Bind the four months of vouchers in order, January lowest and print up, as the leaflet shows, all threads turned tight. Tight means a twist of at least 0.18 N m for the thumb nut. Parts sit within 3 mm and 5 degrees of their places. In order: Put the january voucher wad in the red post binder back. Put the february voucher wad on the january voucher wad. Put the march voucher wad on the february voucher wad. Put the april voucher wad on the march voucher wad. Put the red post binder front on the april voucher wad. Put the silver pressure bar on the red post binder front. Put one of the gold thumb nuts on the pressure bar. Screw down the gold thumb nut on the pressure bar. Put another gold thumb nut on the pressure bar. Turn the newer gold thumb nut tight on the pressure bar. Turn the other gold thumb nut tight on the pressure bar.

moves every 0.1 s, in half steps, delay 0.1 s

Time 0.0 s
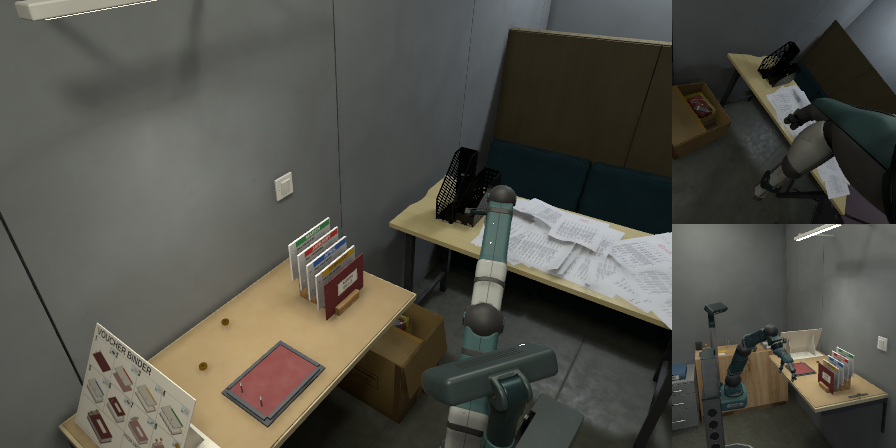C533 R619728571499600500534500594096t515488623i521606624m504606625e588719470

hold
R500498500
R500494500e500494500
R500486500e500486500
R500478500e499476498
R500474500e499472498
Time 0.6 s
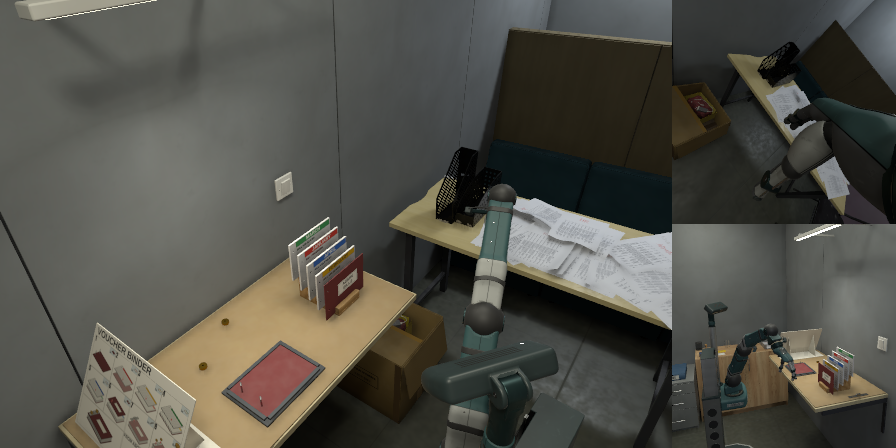C533 R619726571499600500534500594096t515488623i521606624m504606625e588717470

R500468500e499466498
R500460500e500462500
R500454500e502460504
R500450500e503464507
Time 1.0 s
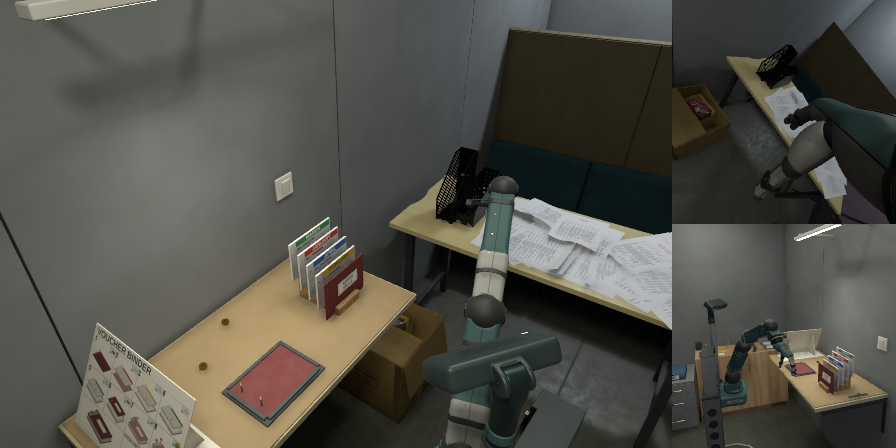C533 R619718571499600501534500594096t515488623i521606624m504606625e588709470

R500448500e504466509
R500452500e502462505
R500456500e500456500
R500456500e500456500
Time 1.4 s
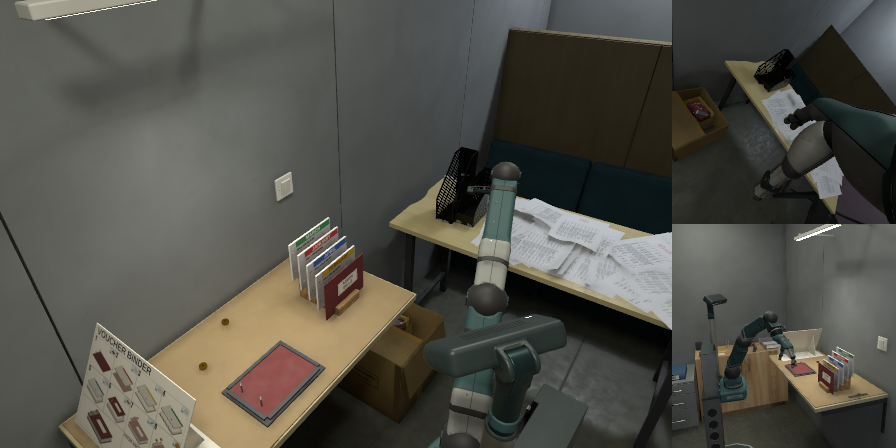C533 R619708571499600500534500594096t515488623i521606624m504606625e588701471

R500456500e500456500
R500458500e500456500
R500460500e498456496
R500458500e500458500
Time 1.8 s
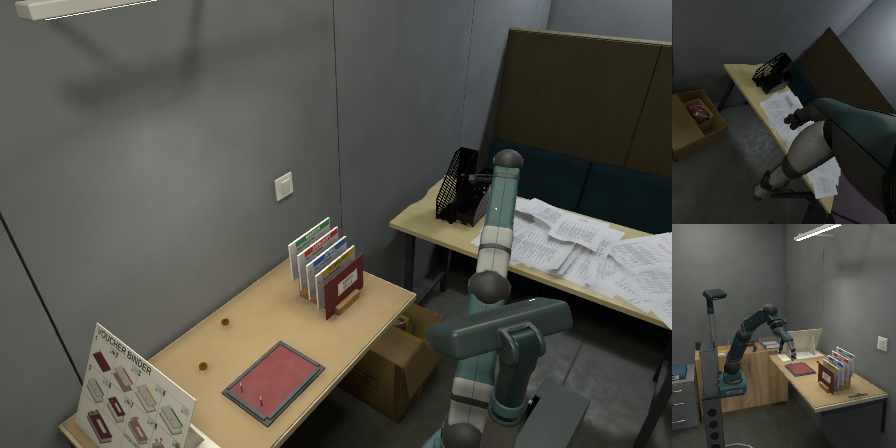C533 R619699571499600500534500594096t515488623i521606624m504606625e588692471

R500458500e500456500
R500456500e500456500
R500456500e499456498
R500454500e501458502
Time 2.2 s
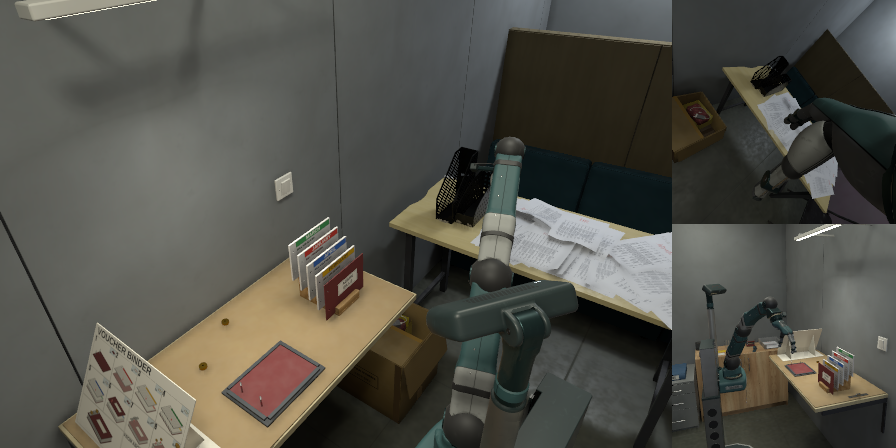C533 R619690571499600500534500594096t515488623i521606624m504606625e588683471

R500456500e500456500
R500454500e500456500
R500456500e499454498
R500454500e500456500
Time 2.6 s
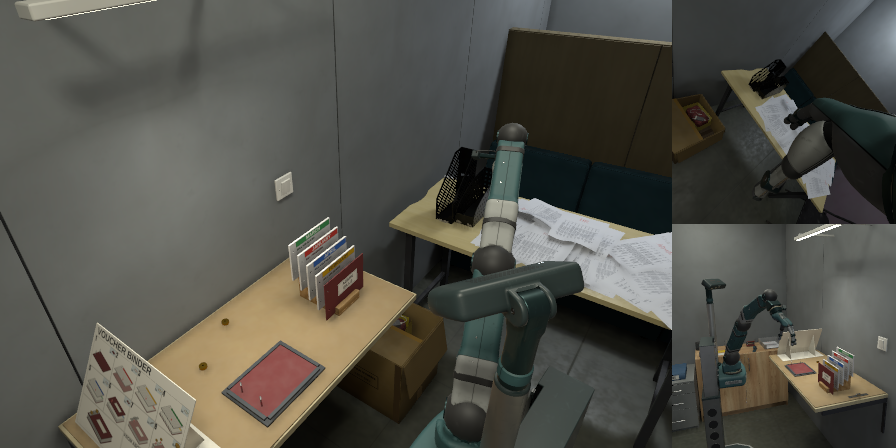C533 R619680571499600501534500594096t515488623i521606624m504606625e588674471

R500456500e499454498
R500458500e498454496
R500456500e500456500
R500456500e500456500
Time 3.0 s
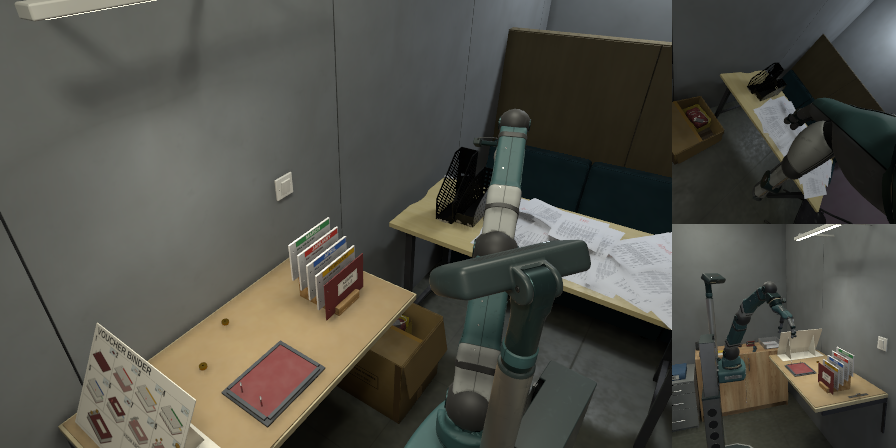C533 R619671571499600500534500594096t515488623i521606624m504606625e588664471

R500456500e500458500
R500456500e499456498
R500456500e500456500
R500454500e500456500
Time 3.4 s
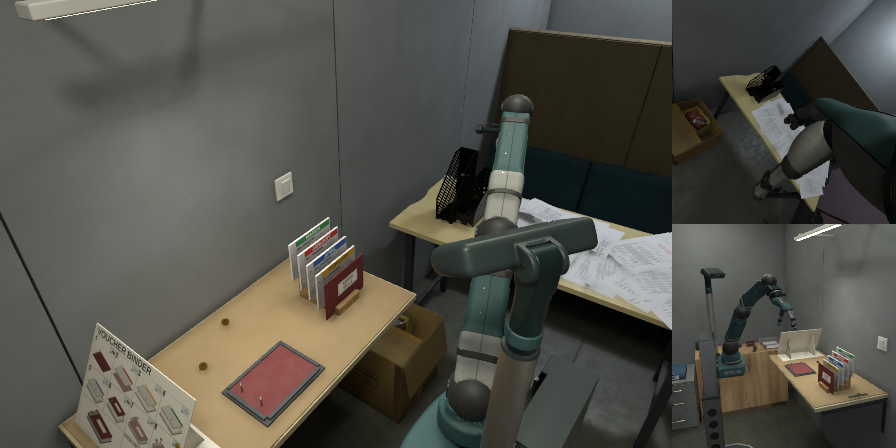C533 R619662571499600500534500594096t515488623i521606624m504606625e588655471

R500456500e500456500
R500456500e499456498
R499456498e499456498
R499458498e499456498
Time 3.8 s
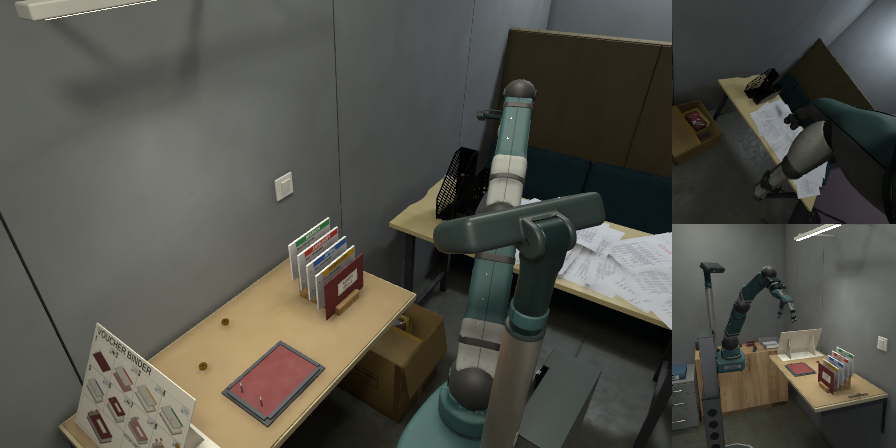C533 R619653571499600500534500594096t515488623i521606624m504606625e588646471

R500460500e499458498
R500458500e500458500
R500458500e500458500
R500456500e501458502
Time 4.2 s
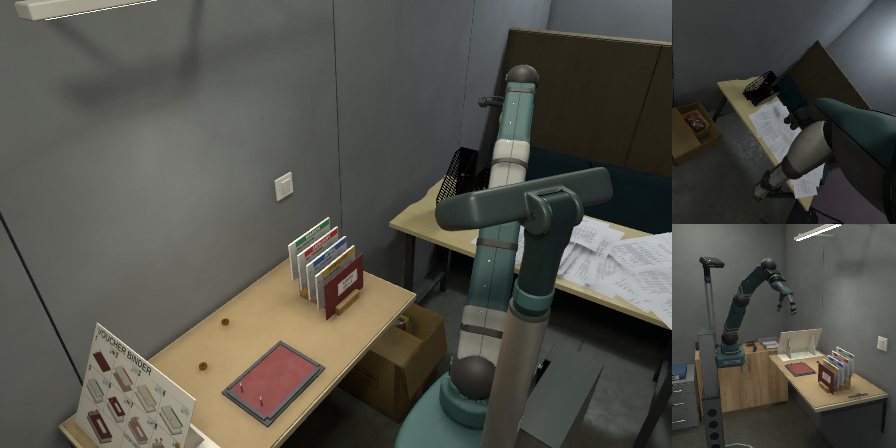C533 R619644571499600500534500594096t515488623i521606624m504606625e588637471

R500458500e500456500
R500458500e500456500
R500458500e499456498
R500462500e498454495
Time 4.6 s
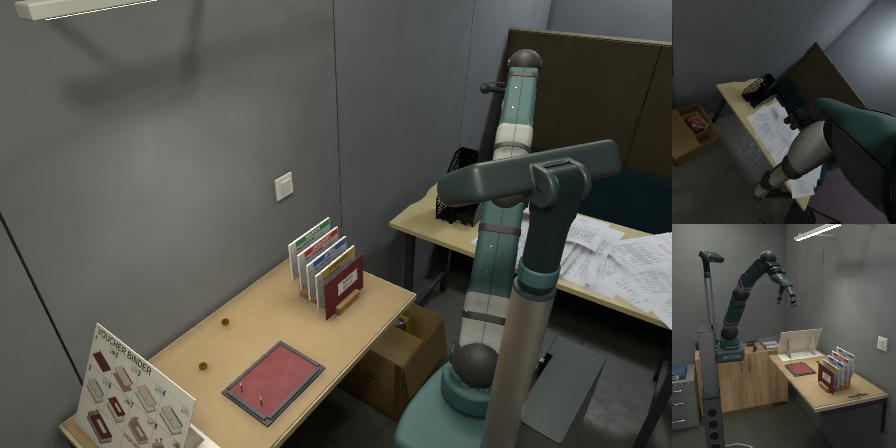C533 R619635571499600500534500594096t515488623i521606624m504606625e588628471

R500468500e495450489
R500474500e497460493
R500482500e498476496
R500490500e500490500
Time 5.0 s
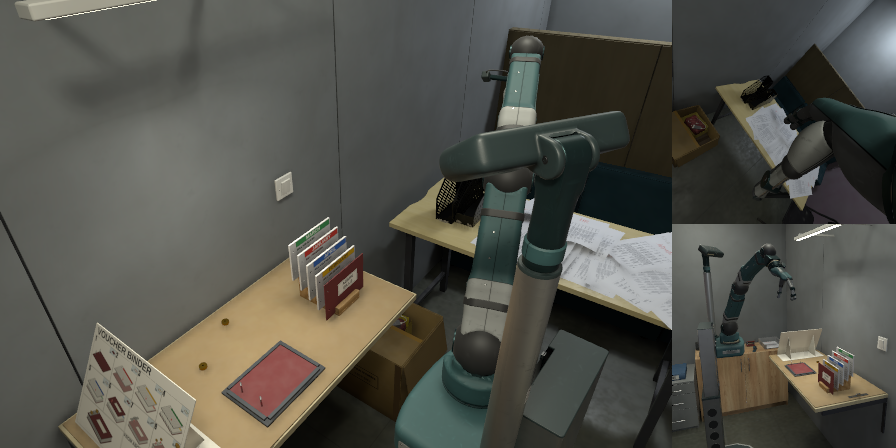C533 R619629571499600500534500594096t515488623i521606624m504606625e588620469

hold
hold
hold
B501500496
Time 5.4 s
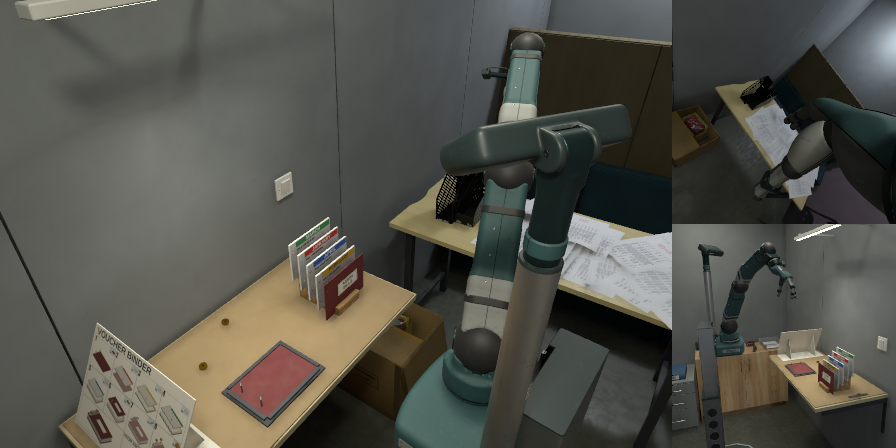C533 R619628571499600500534500594096t515488623i521606624m504606625e588619469

B502500486
B504500473
B505500460
R502500499 B507500449
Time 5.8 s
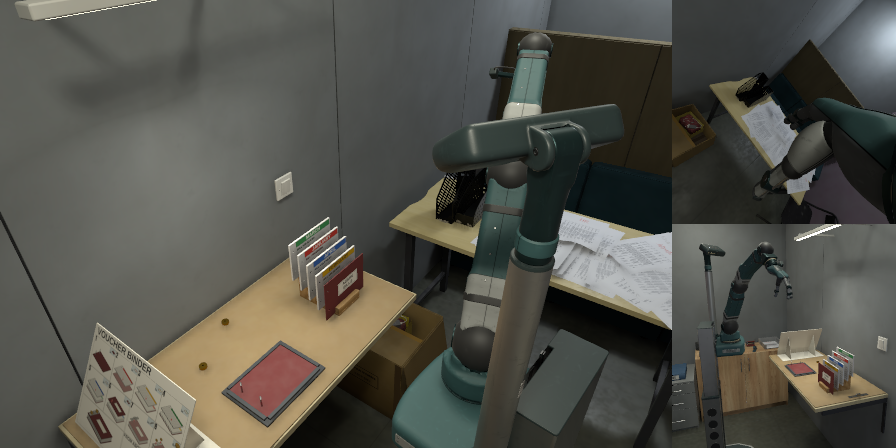C533 R629628569499600501540500591096t515488623i521606624m504606625e591619470

B508500439
R502498499 B510499432
B510499425
B511499422
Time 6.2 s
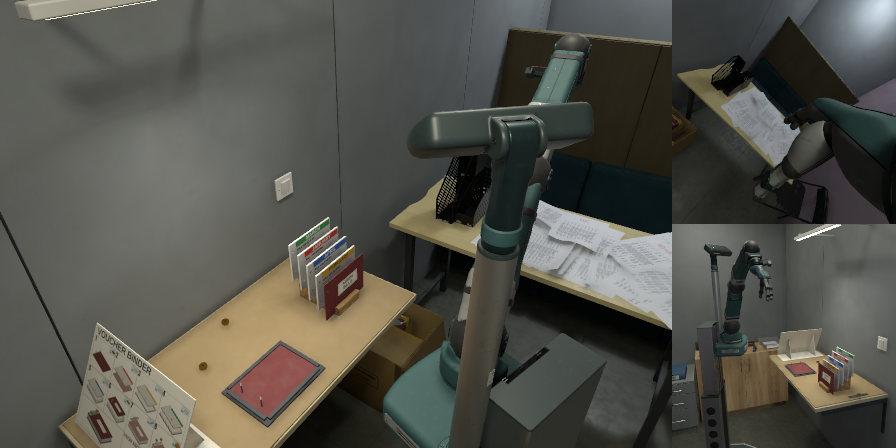C533 R656628560500600501557500582096t515488623i521606624m504606625e599619470

B511499421
B511499422
R500500500 B511499424
B510499429
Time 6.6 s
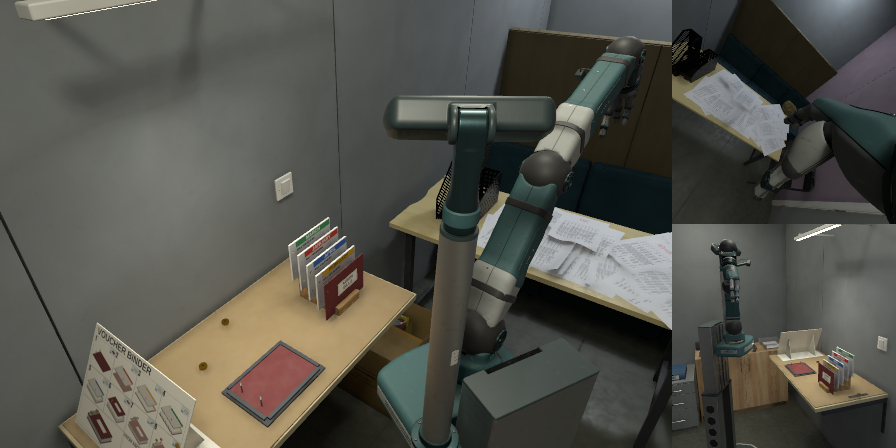C533 R684628543500600501574500567096t515488623i521606624m504606625e608619468

B509499436
B507499446
B506500456
R498498501 B505500468
